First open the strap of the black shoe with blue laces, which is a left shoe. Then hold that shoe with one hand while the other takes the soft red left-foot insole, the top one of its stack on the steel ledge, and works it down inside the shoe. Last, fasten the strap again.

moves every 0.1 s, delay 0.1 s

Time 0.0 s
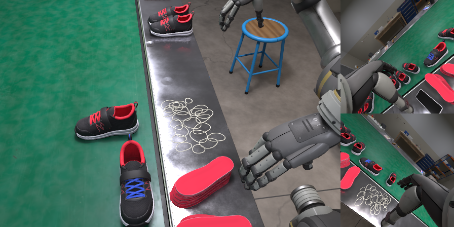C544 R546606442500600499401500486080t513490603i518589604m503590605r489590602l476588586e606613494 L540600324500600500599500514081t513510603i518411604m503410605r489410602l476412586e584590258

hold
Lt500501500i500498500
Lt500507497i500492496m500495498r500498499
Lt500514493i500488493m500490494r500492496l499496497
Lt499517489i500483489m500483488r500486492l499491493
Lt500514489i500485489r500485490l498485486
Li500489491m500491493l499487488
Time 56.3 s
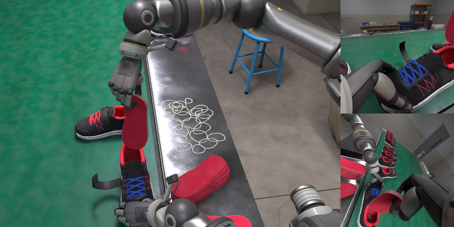C544 R477629390499600501466500406001t515525591i516541591m506538552r492536547l482535543e549600450 L477692362491579561599501514076t513505605i518418606m504417606r490413603l478418589e562647285

Re495507502 L500501500
Ll500502501
hold
hold
hold
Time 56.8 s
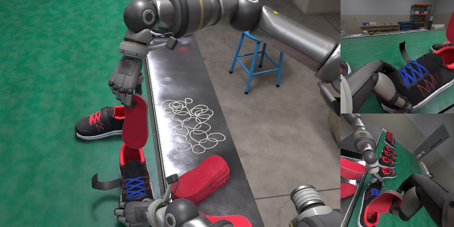C544 R478629390499600500466500406001t515525591i516541591m506538552r492536547l482535543e548602452 L477692362491579561599501514075t513505605i517418606m503417606r489413603l477419589e560651282

hold
hold
hold
hold
hold
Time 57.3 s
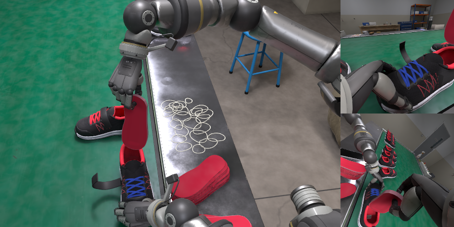C544 R477629390500600501466500406001t515525591i516541591m506538552r492536547l482535543e548602452 L477692362491579561599501514075t513505605i517418606m503417606r489413603l477419589e560651282

hold
hold
hold
hold
R495505499499500498500
R490510499498500496500
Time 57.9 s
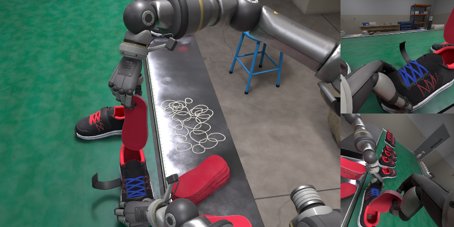C544 R477630390500600500466500406001t515525591i516541591m506538552r492536547l482535543e548603452 L477692362491579561599501514075t513505605i517418606m504417606r489413603l477419589e560651282

R491514499499500496500
R495515499499500498500
R498515500
R499515502
R498514506
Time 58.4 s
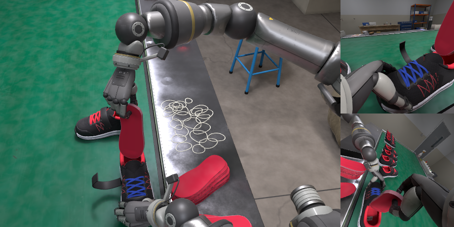C544 R474637389504600498466500406001t515525591i516541591m506538553r492536547l482535543e545607449 L477692362491579561599501514075t513505605i518418606m504417606r489413603l477419589e560651282

R497512509e501503504
R495511513
R494510516
R494511516
R494512516499500501500
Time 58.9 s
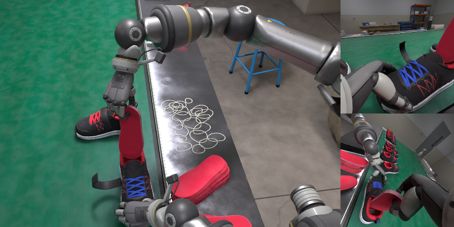C544 R472644396504600498466500406001t515525591i516541591m506538553r492536547l482535543e546610451 L477692362491579561599501514075t513505605i518418606m504417606r489413603l477419589e560651282

R495512515498500501500
R495513514497501501500
R494514513497500501500
R495515512497500501500
R495516510497500501500 Lt500460498l499502501
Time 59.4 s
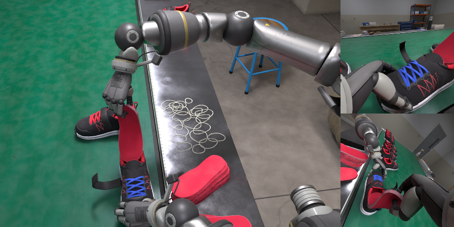C544 R469651404503600493466495406001t515525591i516541591m506538553r492536547l482535543e546615454 L477692362491579561599501514075t513505605i518418606m504417606r489413603l477419589e560651282

R496517509497500501500
R497515506497500501500e501506503
R498511504
R499505502
R499502501
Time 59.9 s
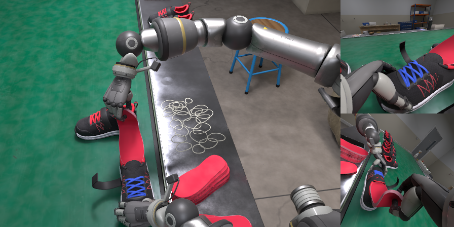C544 R467658407501599489466490406001t515525591i516541591m506538553r492536547l482535543e547619456 L477692362491579561599501514075t513505605i517418606m504417606r489413603l476419589e560651282

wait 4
R500501499
hold
Lt499460498r501502500l501502501
R499501500
hold
Lr500503501
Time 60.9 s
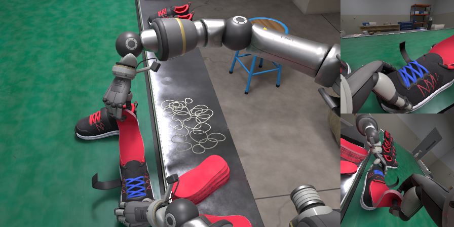C544 R467658407501599489466490406001t515525591i516541591m506538553r492536547l482535543e547620456 L477692362491579561599501514075t513505605i517418606m504417606r490413602l477419589e560651282

Rt501509496i502490496
Rt501503504i499501507m500496507
Rt500488512i498521515m499504532r500499501l500499501
Rt499473512i500540513m497532550r500499503l501498502
Rt500470507i504542505m501552542r500498506l501498505
Rt499480501i502525499m502542520l500499503
Rt498487498i502509498m500521503
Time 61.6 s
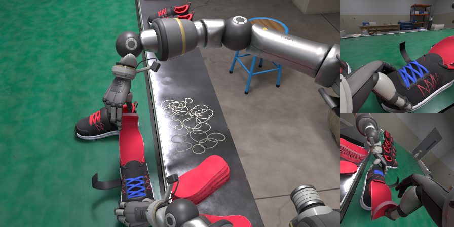C544 R467658407501599489466490406056t514501605i516578607m505562603r492534551l482533545e547620456 L477692362491579561599501514075t513505605i517418606m504417606r490413603l477419589e560651282

Rt498492498i502504499m500511500r500500502l500500501
Rt498494498m500508500
Ri500504499m498506500l500500501
Ri500503499m498508498
Ri501503499m499508498
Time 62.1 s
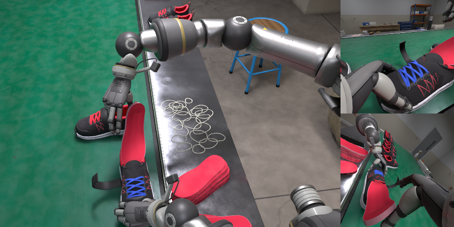C544 R467658407501599489466490406080t512486602i519589605m505589606r492534554l482533548e547620456 L477692362491579561599501514075t513505605i517418606m504417606r490413603l477419589e560651282

Ri501503499m500508498
Ri501503499m500508498
Ri500503499m500508497
Ri500503499m500508497
Ri500503499m500508497
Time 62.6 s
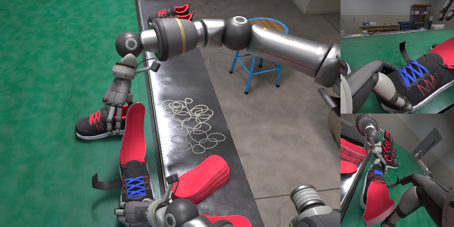C544 R467658407501599489466490406080t512486602i520593603m504602602r492534554l482533548e547620456 L477692362491579561599501514075t513505605i517418606m504417606r490413603l477419589e560651282

Ri500503498m500506497
Ri500503499m500505498
Ri500503498m500504498
hold
Ri500503498m500503499
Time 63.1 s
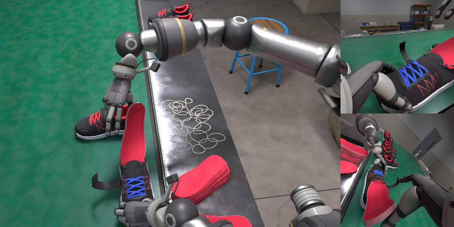C544 R467658407501599489466490406080t512486602i520596601m504612598r492534554l482533548e547620456 L477692362491579561599501514075t513505605i517418606m504417606r490413603l477419589e560651282

R500499500i501510494m500503499
R501495500499502500500i501511493
R502489500500504500500i501510493
R505484499501507499500i501509493
R508482497503511497500i501509492
